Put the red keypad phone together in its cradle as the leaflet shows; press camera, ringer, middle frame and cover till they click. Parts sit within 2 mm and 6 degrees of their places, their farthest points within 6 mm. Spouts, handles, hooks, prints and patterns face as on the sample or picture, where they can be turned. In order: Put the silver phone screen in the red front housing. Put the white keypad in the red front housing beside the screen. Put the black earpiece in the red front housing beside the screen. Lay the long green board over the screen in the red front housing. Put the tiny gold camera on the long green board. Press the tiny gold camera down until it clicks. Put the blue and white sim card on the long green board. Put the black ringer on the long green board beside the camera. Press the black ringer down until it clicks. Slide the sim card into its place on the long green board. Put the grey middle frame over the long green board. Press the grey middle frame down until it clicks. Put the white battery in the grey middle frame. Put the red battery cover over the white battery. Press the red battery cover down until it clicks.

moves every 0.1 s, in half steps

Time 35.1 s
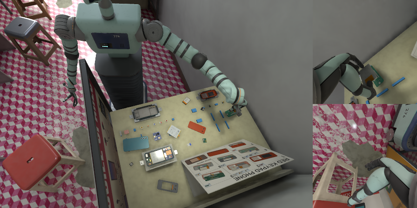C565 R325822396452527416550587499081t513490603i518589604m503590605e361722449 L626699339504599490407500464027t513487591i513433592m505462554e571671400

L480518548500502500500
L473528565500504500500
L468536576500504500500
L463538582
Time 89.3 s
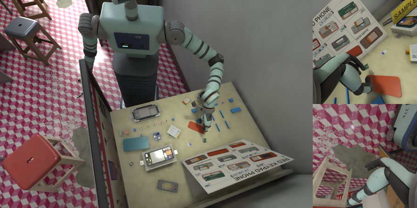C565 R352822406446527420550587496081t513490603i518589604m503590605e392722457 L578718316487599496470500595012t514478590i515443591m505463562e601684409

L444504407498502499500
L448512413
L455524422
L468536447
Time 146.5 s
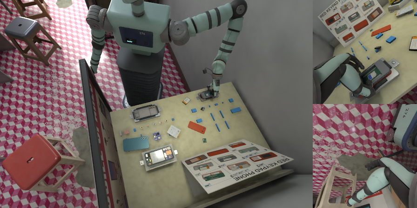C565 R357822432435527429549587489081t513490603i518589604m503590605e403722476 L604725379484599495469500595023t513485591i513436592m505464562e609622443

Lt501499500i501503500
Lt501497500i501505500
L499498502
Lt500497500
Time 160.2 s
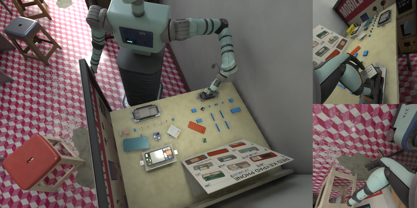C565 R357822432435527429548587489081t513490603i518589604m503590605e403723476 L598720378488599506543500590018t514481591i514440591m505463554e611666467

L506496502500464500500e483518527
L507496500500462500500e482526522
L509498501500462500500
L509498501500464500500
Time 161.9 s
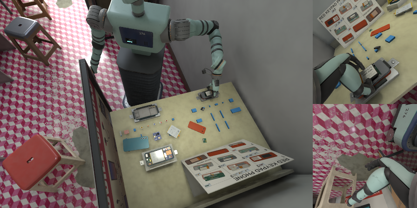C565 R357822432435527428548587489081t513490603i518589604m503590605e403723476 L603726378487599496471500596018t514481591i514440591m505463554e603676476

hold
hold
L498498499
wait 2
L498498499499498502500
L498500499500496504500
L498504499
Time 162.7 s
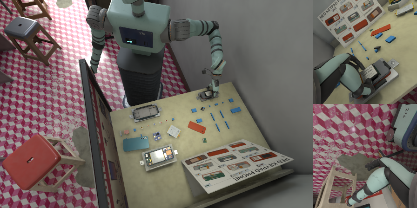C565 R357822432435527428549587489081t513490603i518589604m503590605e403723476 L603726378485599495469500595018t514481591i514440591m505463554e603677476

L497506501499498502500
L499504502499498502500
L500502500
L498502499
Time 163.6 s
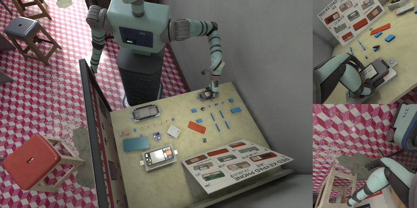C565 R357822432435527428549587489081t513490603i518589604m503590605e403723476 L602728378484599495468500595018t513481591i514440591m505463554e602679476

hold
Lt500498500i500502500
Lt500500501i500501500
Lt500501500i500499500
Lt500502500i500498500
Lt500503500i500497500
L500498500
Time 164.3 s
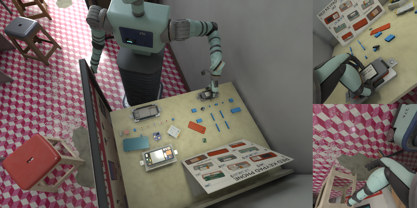C565 R357822432435527428548587489081t513490603i518589604m503590605e403723476 L602728378484599495469500595021t513484591i514438591m505463554e602679475

Lm500500502
hold
L500492500
L503482502
L505476503m500501502
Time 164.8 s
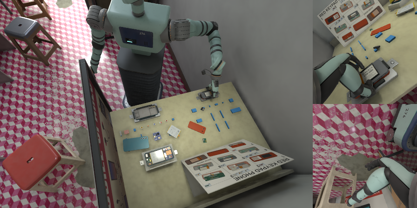C565 R357822432435527428548587489081t513490603i518589604m503590605e403723476 L603727378484599495468500595022t513485591i514437591m505463556e602678476

L506480502m500501504
L506486502m500500504
Lm500500504
hold
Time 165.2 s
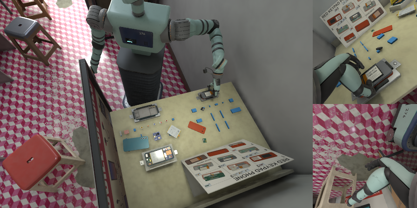C565 R357822432435527428548587489081t513490603i518589604m503590605e403723476 L604724378484599495468500595022t513485591i514437591m505463561e603675476

hold
L498502499t501494499i500505500
L495506497501500498500
L495506497i500505500
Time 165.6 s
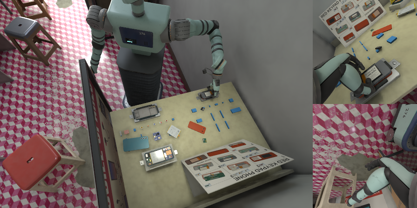C565 R357822432435527428548587489081t513490603i518589604m503590605e403723476 L603725378485599495468500595015t514480590i514441591m505464562e603676476

L495504497499500497500t500498500i500505500
L495506497500500496500i501504500
L495506497t500499500
L497506498t500497500
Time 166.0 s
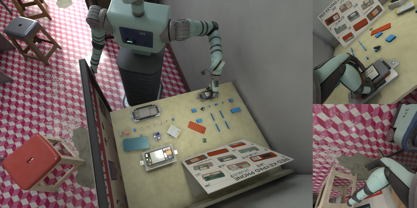C565 R357822432435527428549587489081t513490603i518589604m503590605e403723476 L602727377487599495469500595011t514478590i515445591m505464562e602678475

L498508499t501498500
L500508500t500498499i500503499m500500499
L499510502t500498499i500504499m500500497
L498512499
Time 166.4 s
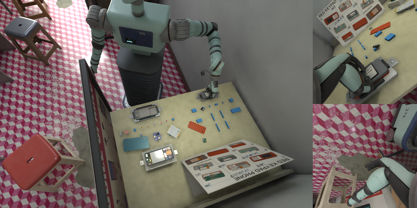C565 R357822432435527428549587489081t513490603i518589604m503590605e403723476 L602729378487599495468500595007t514476589i515448590m505464560e602679475

L498512499t500498500m500500497
L500508500m500500497
hold
Li500500501m500500497
Lt500501502i499499501
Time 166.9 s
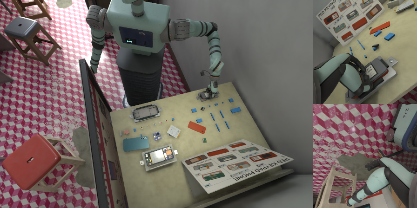C565 R357822432435527428549587489081t513490603i518589604m503590605e403723476 L602729378487599495468500595004t514473588i515450590m505463556e602680475

Li499498501m500499500
L501508498t500502502m500500502
Li499498502m500500503
L501510498i499497502m500500503
Lt500503502m500500503
hold
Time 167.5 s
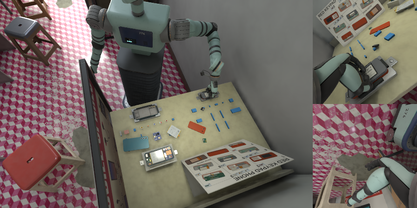C565 R357822432435527428549587489081t513490603i518589604m503590605e403723476 L602729378487599495468501595004t514473588i515450589m505463559e602680475

hold
Lt500501502i499499501
Lt501499502i500500501m500500498
L501504498t501500502i500499501m500500499
L501498498t500502503i499497502m500500501e497504501
L503488499t500505503i499494502e499498502
L504478500t500506503i499494502m500500503
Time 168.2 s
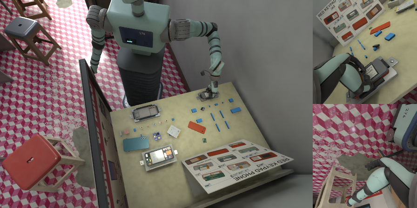C565 R357822432435527428549587489081t513490603i518589604m503590605e403722476 L603729378487599496468500595007t515475590i515447591m505464560e602679475

L506476502t499504501
L508482503i500498500
L505490503t500500499
hold
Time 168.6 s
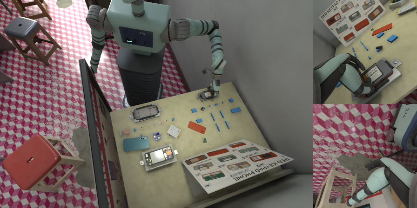C565 R357822432435527428549587489081t513490603i518589604m503590605e403722476 L604725378487599495468500595013t514479591i514443592m505464562e603676476

hold
L498484496t500503500i500497500
L495472490500504500500t499508500i499492500
L485472464501514498500t498512501i498487501
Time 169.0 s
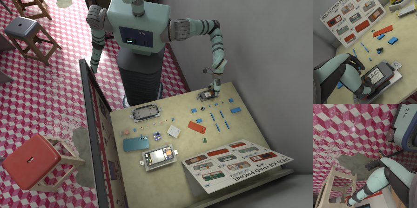C565 R357822432435527428548587489081t513490603i518589604m503590605e403722476 L604722377487599495470500595017t514481591i514440592m505464562e604675475

L472476435501524498500t499509501
L465482417501530498500t499507502
L462490410500534500500t500504501
L461494409498536499500e529498398
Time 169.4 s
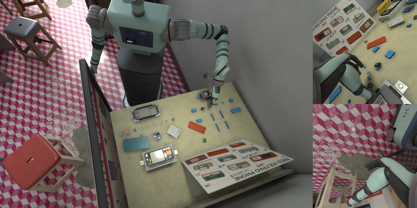C565 R357822432435527429548587489081t513490603i518589604m503590605e403722476 L597719360487599499491499600032t513491592i513429593m505464562e613671456

L461494412498534499500e520500397
L461496412498534499500e513498397
L460496411498534499500e505496394
L460498411498534499500e496502394
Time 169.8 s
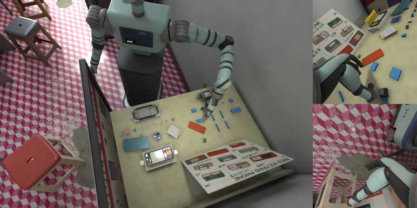C565 R357822432435527429548587489081t513490603i518589604m503590605e403722476 L588719341488599503517500598033t513492592i513429593m505464562e617670433

L461502412498534499500e485516396
L464510418498532499500e475532404
L468520428498528499500
L476528452498520499500
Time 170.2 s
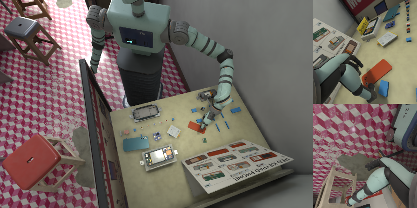C565 R357822431435527429549587489081t513490603i518589604m503590605e403722476 L582721324490599505538499592033t513492592i513429593m505464562e612676412

L485532479
L492526495497502501500
L497514501
hold
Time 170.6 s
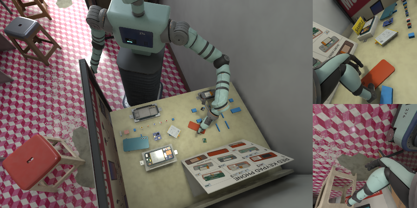C565 R357822432435527429548587489081t513490603i518589604m503590605e403722476 L579727319490599505544500590033t513492592i513429593m505464562e609681408

L499500502
hold
hold
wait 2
L500496504
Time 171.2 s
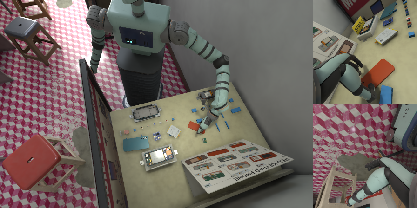C565 R357822432435527429548587489081t513490603i518589604m503590605e403722476 L579728319490599504544500590033t513492592i513429593m505464562e609681408

hold
L498494503
hold
hold
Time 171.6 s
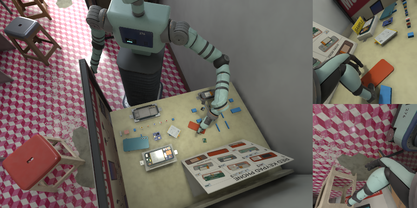C565 R357822432435527429549587489081t513490603i518589604m503590605e403722476 L579728319490599504544500590033t513492592i513429593m505464562e609681409

hold
L501506503
L501516503
L501520503
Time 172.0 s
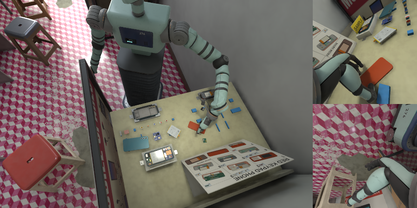C565 R357822432435527429549587489081t513490603i518589604m503590605e403722476 L580731320490599504544500590033t513492592i513429593m505464562e609682409

L499518502
L499514502
L499508502t500498499i500502499
L499504502t500497500i501503500
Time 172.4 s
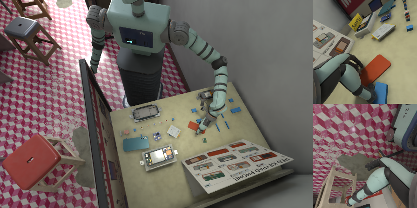C565 R357822432435527429549587489081t513490603i518589604m503590605e403722476 L579734319490599505544500590032t513491592i513430592m505464562e608684409

Lt500495499i501505499m500500498
L501500503m500500497
hold
Lt501496499i500503499m500500497
hold
Lt501495499i500504499m500500497
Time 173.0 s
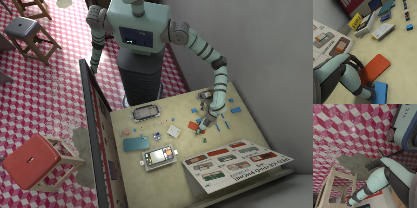C565 R357822432435527429549587489081t513490603i518589604m503590605e403722476 L580734320490599505544500590027t513488591i513434591m505463557e608684409

hold
Lm500500497
hold
L499498502m500499498
L499492502
L499482502
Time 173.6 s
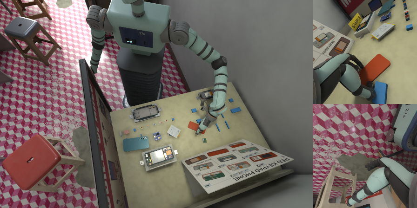C565 R357822432435527429549587489081t513490603i518589604m503590605e403722476 L580734320490599505544500590027t513488591i513434591m505463554e608684409

L501464503
L504450509500498500500
L514440535500488500500
L527440562500480500500
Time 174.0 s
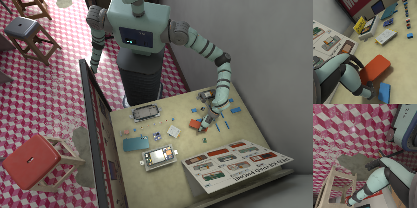C565 R357822431435527429549587489081t513490603i518589604m503590605e403722476 L581725323490599504540500592027t513488591i513434591m505462554e612677412

L533456582501474503500e533448587
L537476592501470503500e522466599
L540490594502468501500e512480605
L540496594503468502500
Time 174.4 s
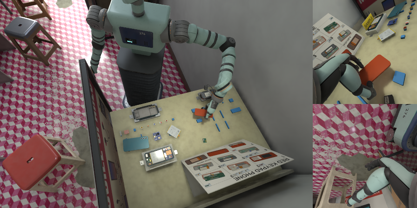C565 R357822432435527428548587489081t513490603i518589604m503590605e403723476 L589719341489599502520500598027t513488591i513434591m505462554e617669434

L542498595501468503500
L542498598501466503500
L542500598502466501500t499496499i501505499
L542502595502468501500
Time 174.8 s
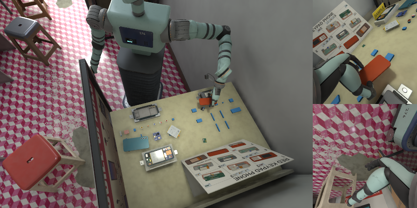C565 R357822432435527428548587489081t513490603i518589604m503590605e403722476 L598719362487599499495501600027t513488591i513434591m505462554e613669458

L538506586502470501500e460510593
L531508571502476501500
L521514549500484500500
L512518529500490500500
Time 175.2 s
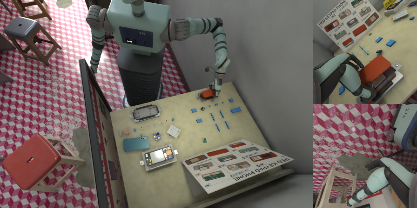C565 R357822432435527428549587489081t513490603i518589604m503590605e403723476 L605721377486599496477501597027t513487591i513434591m505462554e605671475

L506516513
L501510503
hold
hold
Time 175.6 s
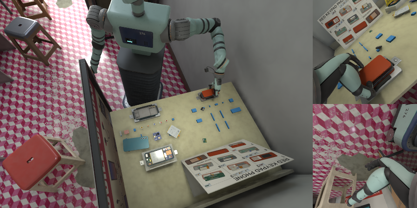C565 R357822432435527428548587489081t513490603i518589604m503590605e403723476 L605724379486599496475500597027t513487591i513434591m505462554e604672476

L498498499
hold
L500498500
L500504500501498503500
L498510499498498506500
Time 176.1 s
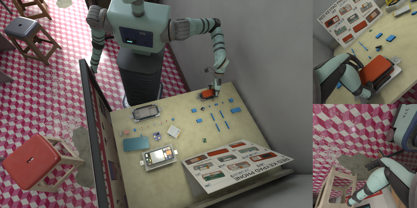C565 R357822432435527428549587489081t513490603i518589604m503590605e403723476 L605725379485599496474500597027t513487591i514434591m505462554e604672476

L498514499
L500514500500500504500
L500510500
L498504499
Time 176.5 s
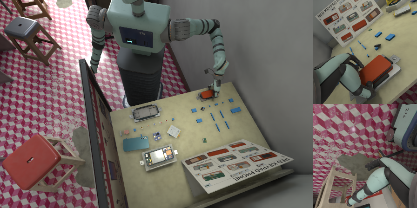C565 R357822432435527428548587489081t513490603i518589604m503590605e403723476 L605728379482598495474500597027t513487591i514434591m505462554e603674476

L498500499
hold
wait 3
L499498497
hold
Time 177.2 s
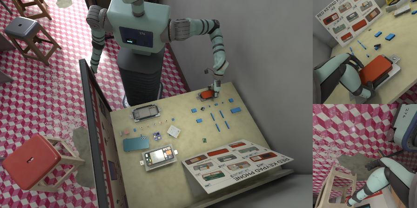C565 R357822432435527428548587489081t513490603i518589604m503590605e403723476 L605728379482598495474500597027t512488591i514434591m505462554e603675476

hold
L498498499500498500500
hold
hold
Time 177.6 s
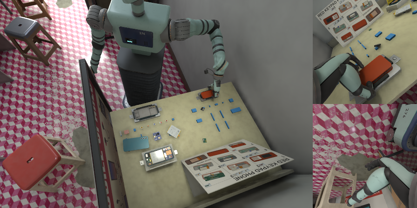C565 R357822432435527428548587489081t513490603i518589604m503590605e403723476 L605728379482598495473500596027t512488591i514434591m505462554e603675476

L498498499500498500500
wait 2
Lt500497499i500503499
Lt500499500i500501500
Lt500501500i500499500
Lt500502500
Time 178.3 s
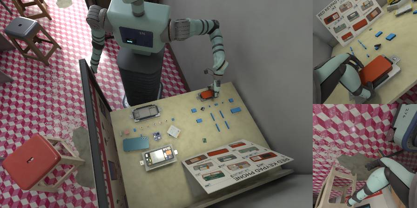C565 R357822432435527428548587489081t513490603i518589604m503590605e403723476 L605728379482598495473500596027t512488591i513434591m505462554e603675476

Li500497500
Lt500502500
Lm500501503
Lm500500505
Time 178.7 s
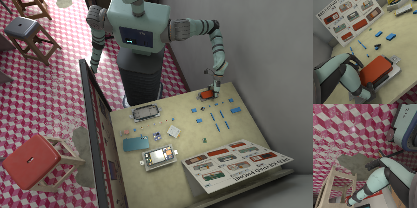C565 R357822432435527429548587489081t513490603i518589604m503590605e403723476 L605728379482598495473500596030t512490591i513431591m505462554e603675476

L500496500m500500505
L500490500t501501500m500500505
L500486500t501498500i500503500m500501504
L498486499t501496500i500505500
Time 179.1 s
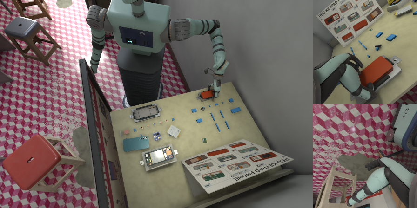C565 R357822432435527428548587489081t513490603i518589604m503590605e403723476 L605727379482598495473500596031t513490591i513431591m505463561e603674476

L498488499i500505500
L500492500t501495499i500505500
L500494500t500498499i500501499
Lt500496499i500503499m500500498
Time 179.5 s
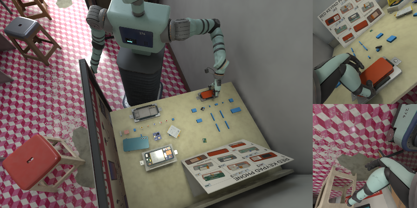C565 R357822432435527428548587489081t513490603i518589604m503590605e403723476 L605726379482598495473500596022t513485590i514437591m505464562e604673476

Lt500498500i500501500m500500501
Lt500501500i500502500m500499500
L496502500499500497500t500501501i500500501m500500501
L492504497502500494500t501500500i500501500
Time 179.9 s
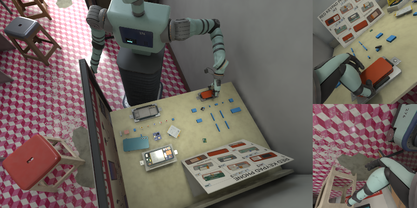C565 R357822432435527428548587489081t513490603i518589604m503590605e403723476 L605726379483598495472500596021t513485591i514438591m505464562e603674476

L492504495502500494500t500497499i500504499m500500498
L492504495500500496500t500499500i500499500m500500501
L494506498502500497500m500500501
L497508501
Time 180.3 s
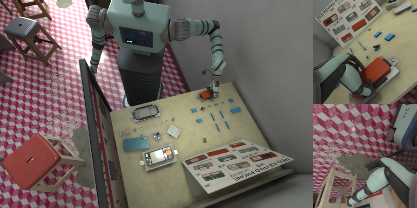C565 R357822432435527428549587489081t513490603i518589604m503590605e403723476 L604728378487599496472500596019t513483590i514439591m505464562e603676475

L498508499
L500510500
L500514500
L500518500
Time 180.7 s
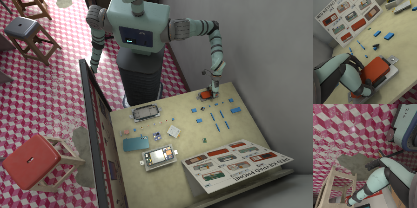C565 R357822432435527428549587489081t513490603i518589604m503590605e403722476 L603729378487599496472500596020t513483589i514437590m505464563e603677475

L501520498
L501524498i500501502
L501524498i500500502
Lt500498501i500503500m500500498
Lm500500497
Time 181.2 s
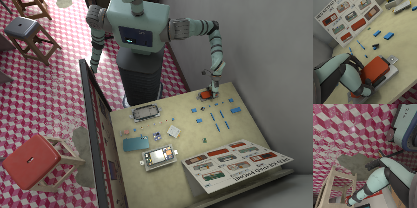C565 R357822432436527428549587489081t513490603i518589604m503590605e403723476 L603729378487599496472500596019t513482588i514437590m505464562e603677474

hold
L502522497m500500498
L502508497t501501503i500500502m500500499
L502492497t500506503i499495503m500500502
